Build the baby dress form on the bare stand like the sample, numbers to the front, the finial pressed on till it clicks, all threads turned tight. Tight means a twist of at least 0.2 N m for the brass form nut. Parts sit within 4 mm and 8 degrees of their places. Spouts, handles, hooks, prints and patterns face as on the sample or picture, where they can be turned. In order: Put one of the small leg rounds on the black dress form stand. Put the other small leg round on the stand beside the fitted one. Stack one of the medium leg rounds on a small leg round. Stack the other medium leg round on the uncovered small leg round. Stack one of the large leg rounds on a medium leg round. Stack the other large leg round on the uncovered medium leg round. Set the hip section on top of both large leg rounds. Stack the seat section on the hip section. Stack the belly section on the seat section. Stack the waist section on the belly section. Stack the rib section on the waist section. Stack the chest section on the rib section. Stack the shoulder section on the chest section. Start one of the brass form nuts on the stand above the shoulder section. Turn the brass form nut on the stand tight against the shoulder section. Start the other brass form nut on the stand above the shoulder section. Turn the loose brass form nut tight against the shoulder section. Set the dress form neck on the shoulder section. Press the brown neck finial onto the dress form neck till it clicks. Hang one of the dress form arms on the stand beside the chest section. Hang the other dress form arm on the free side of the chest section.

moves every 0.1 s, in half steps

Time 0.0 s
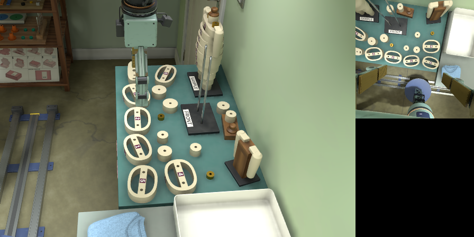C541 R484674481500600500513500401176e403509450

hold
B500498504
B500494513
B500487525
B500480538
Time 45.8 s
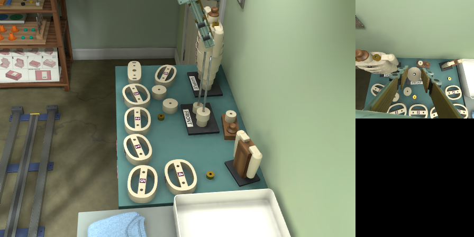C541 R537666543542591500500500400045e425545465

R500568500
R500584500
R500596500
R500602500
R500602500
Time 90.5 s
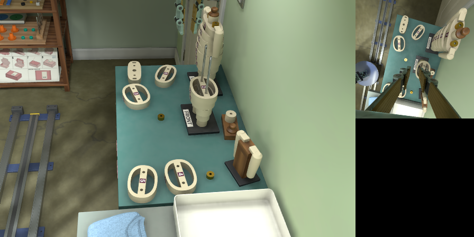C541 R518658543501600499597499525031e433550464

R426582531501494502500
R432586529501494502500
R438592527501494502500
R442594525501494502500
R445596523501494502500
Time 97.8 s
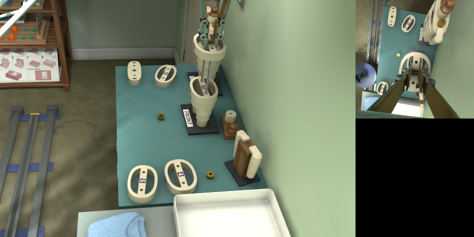C541 R539664534500600499599500517021e447562462

R500508500
R500508500
R500508500
hold
hold
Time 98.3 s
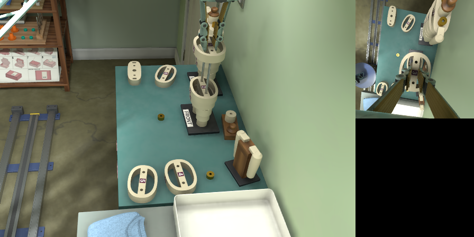C541 R539666534500600499599500517021e447562462

hold
hold
R500516500
R500534500
R500560500
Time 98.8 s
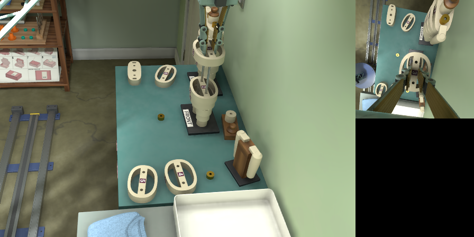C541 R539671534500600499599500517021e448563463

R500574500
R500594500
R501604502
R500596500
R500580500
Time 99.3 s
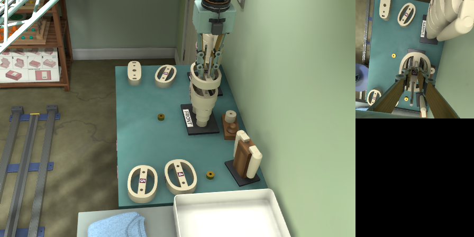C541 R539695534499600499599501517021e451570466

R500556500
R500538500
R499524498
R500512500502500499510
R500504500
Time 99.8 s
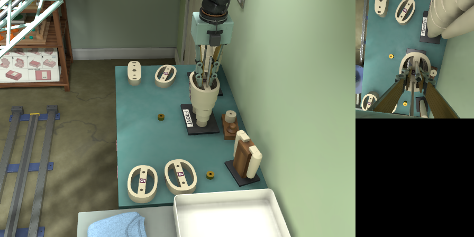C541 R539703534500600500599500517021e453573467

hold
hold
hold
hold
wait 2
R500480500
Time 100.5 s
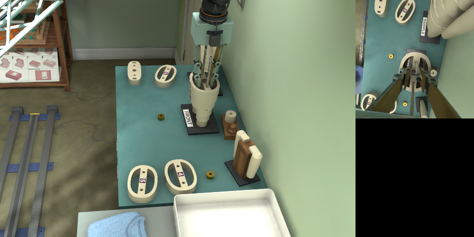C541 R539703534500600500599500517031e453573467

R500456500
R499428498
R500414497
R501400494
R497394490498498501500
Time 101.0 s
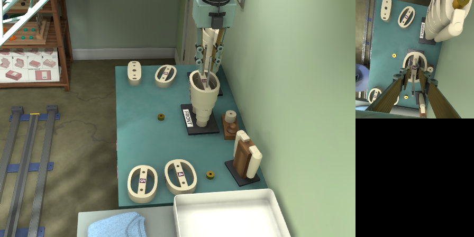C541 R539685533501600500599499517031e449566463

R494392482
R493394473500498503500
R492408461500498503500
R488424449
R484450440498498501500
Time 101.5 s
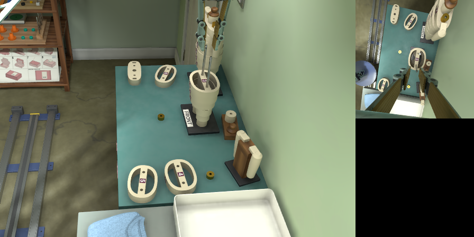C541 R537659525501600500598499519031e443553455

R481476432498498501500
R482510424
R481534415498498501500
R480552414
R477564418498498501500
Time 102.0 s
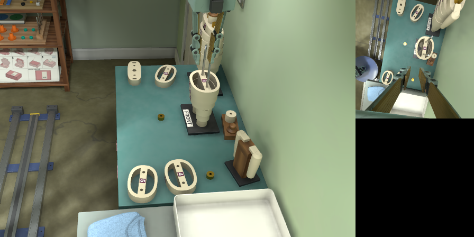C541 R531663505501600501598499520031e438540443

R479574424
R480580428497496502500
R482582431
R485586435498498501500
R483588436498498501500
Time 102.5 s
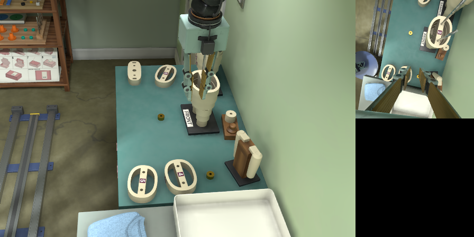C541 R526684486500600501597500523031e439538435

R484588437
R485592442
R486592443499498498500
R486594446
R485592449
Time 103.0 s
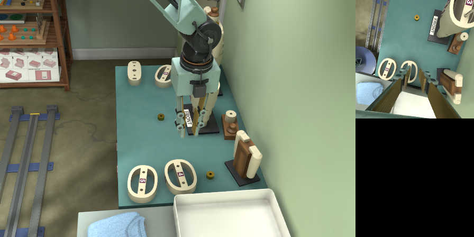C541 R522709471500600501597500524031e446542432

R488588452
R490580458
R491570467
R493558473
R493544480
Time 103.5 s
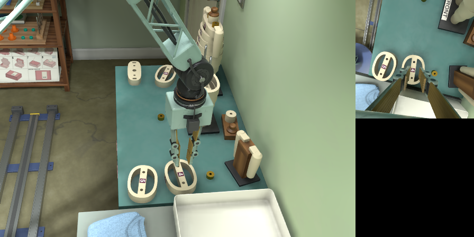C541 R520729461500600500597500524031e455550431

R497534485
R499520491
R499512496
R499506498
hold
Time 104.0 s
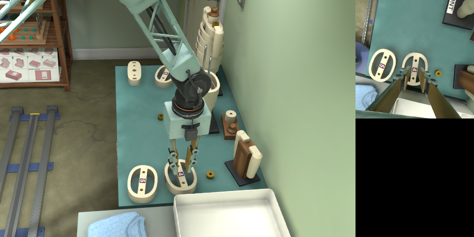C541 R519734458500600500597500524031e458552431

hold
hold
R500516500
R500532500
R500538500
R500532500
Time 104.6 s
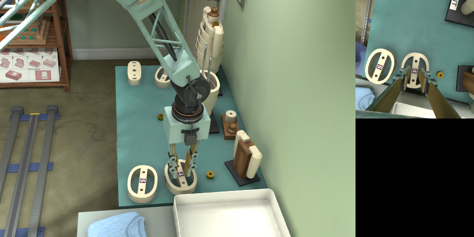C541 R519739458500600500597500524031e460556432

R500522500
R500516500
R498506501
hold
hold
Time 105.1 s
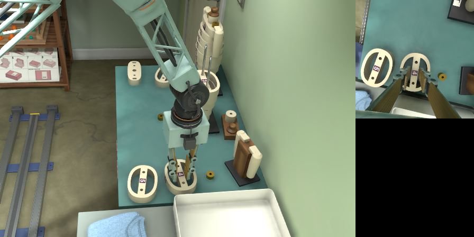C541 R519743459500600500597500524031e462558433

R499498498500500500479
hold
R500500500
hold
hold
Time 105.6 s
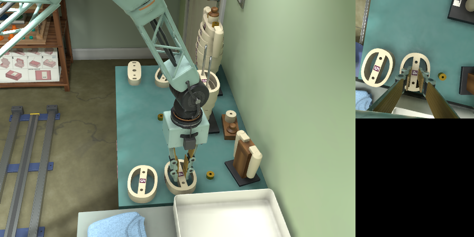C541 R519743458500600500597500524021e462558433

hold
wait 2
R500480500
R500456500
R501428502
R502416506
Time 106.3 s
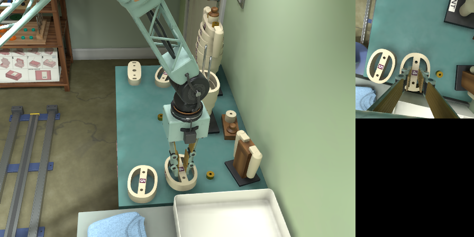C541 R519735459501600500597499524021e458553431

R503402510500502503500
R503394515
R507394520500502503500
R508394524
R508396531498502501500
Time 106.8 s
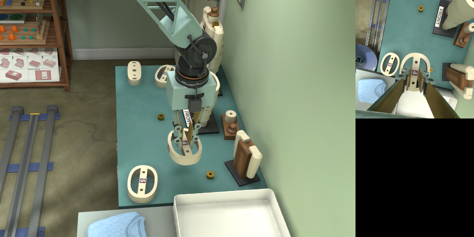C541 R520708463500600500597500523021e445539428

R511398539500504500500
R513402545
R515406551
R514410561500502503500
R518416569
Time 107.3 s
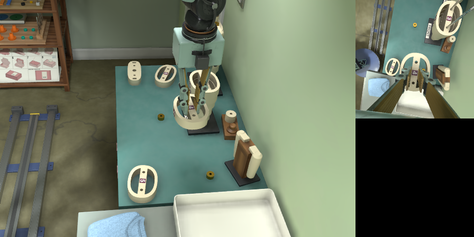C541 R523682475500600500598500521021e436532429

R521424576500502500500
R523430582502502499500
R524440588502502499500
R526450594502502499500
R527460599502502499500
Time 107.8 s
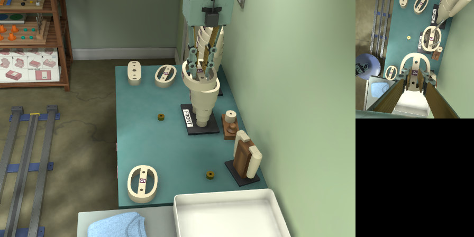C541 R529664496500600499598500519021e436536438

R528468603502502499500
R527478606502502499500
R527486606502502499500
R527496602
R526504590
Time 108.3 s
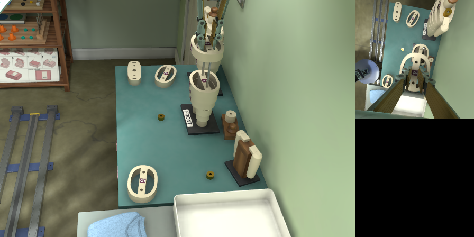C541 R536657523499600498599501517021e443552455

R520510569
R515512548
R509512526504502499500
R501512509
R500508500
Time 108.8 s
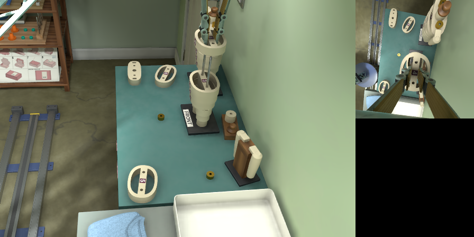C541 R539660534500600499599501516021e447561462

R500508500
hold
hold
hold
R500508500
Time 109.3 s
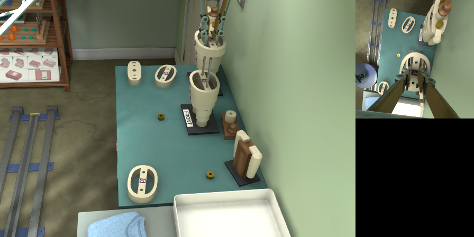C541 R539661534500600500599500516021e447561462

R500518500
R500520500
R500512500
R500508500
R501508502
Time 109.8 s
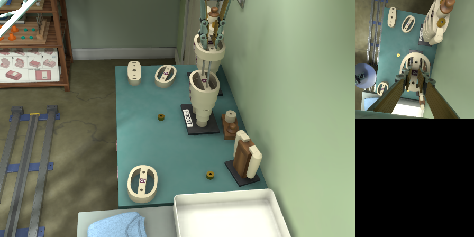C541 R539664534500600500599500516021e447562462

R500508500
R500508500
hold
hold
hold
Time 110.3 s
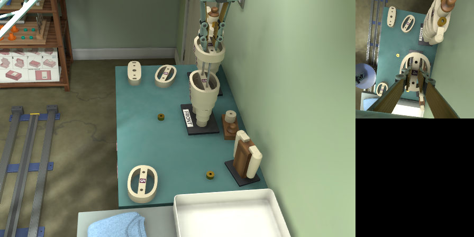C541 R539666534500600500599500516021e447562462

R500512500
R500530500
R500548500
R500560500
R500576500
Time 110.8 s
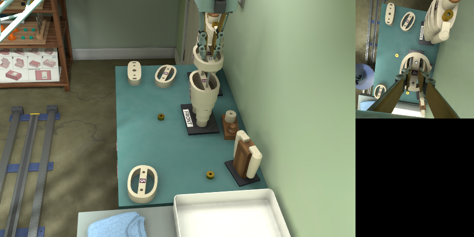C541 R539677534499600500599501516021e449564463

R500586500
R500578500
R500562500
R500546500
R500532500
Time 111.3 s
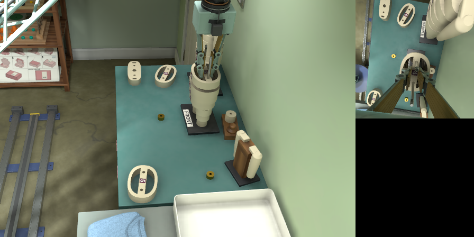C541 R539694534499600500599501516021e451570465

R500516500
R500508500499500498510
R500504500
hold
hold
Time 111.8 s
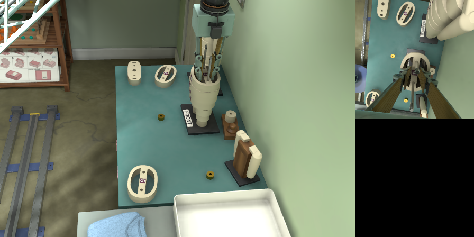C541 R539696534500600499599500516031e452571466

hold
hold
R500480500
R500456500
R498428497
R496412495
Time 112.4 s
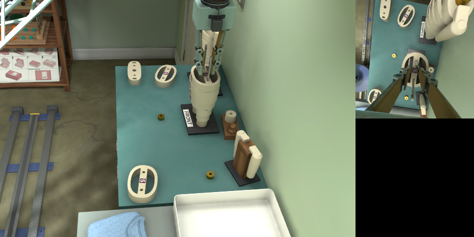C541 R539688534501600499599500516031e450567464

R495400489501502502500
R491392484
R486394473498504501500
R479396464498504501500
R470406448498504501500
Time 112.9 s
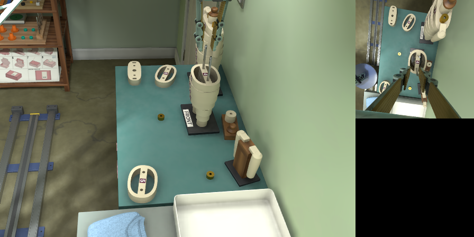C541 R535661529501600500599499514031e443554457

R463422435500504503500
R455446424500504503500
R451470415498504501500
R446496411497504502500
R446518408498506504500
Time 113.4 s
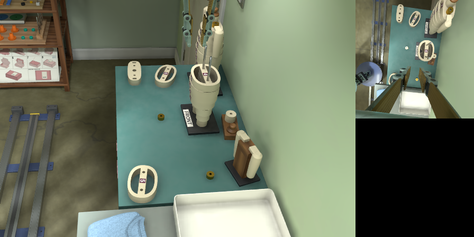C541 R523649508501600501599498510031e430533442

R448540411498506504500
R451554415
R454566422497504502500
R456574426497504502500
R458578432497504502500
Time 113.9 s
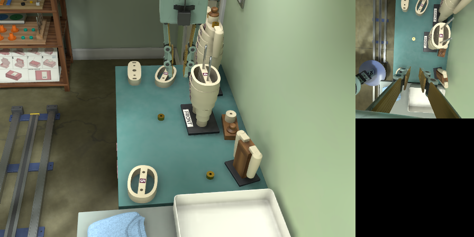C541 R511663487501600501600499506031e422523430

R462582434498504501500
R466586439498504501500
R465588441498504501500
R467592445498506501500
R470594448
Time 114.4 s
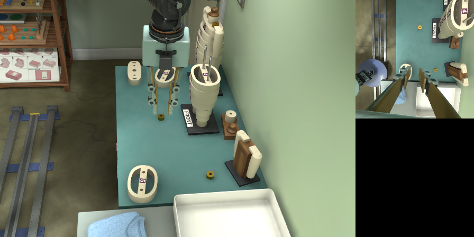C541 R501687471500600501600500502031e424523426

R469594451498504501500
R470596452497504500500
R473598453497504500500
R474598457498504501500
R476594460500504500500
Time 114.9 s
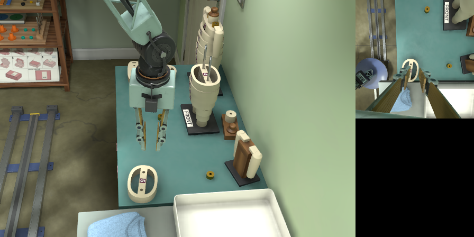C541 R494712458500600500600500498031e435531427

R480586465
R482570471
R486560478
R490546483
R493534487
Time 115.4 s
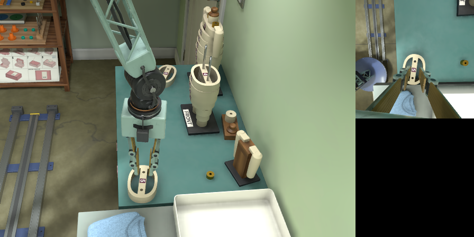C541 R489731451500600501600500497031e445539429

R494522492
R496512495
hold
hold
hold
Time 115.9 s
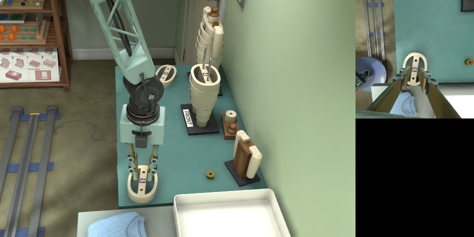C541 R489734450500600500600500497031e446541430

R500516500
R500532500
R500540500
R500532500500502500500
R500524500
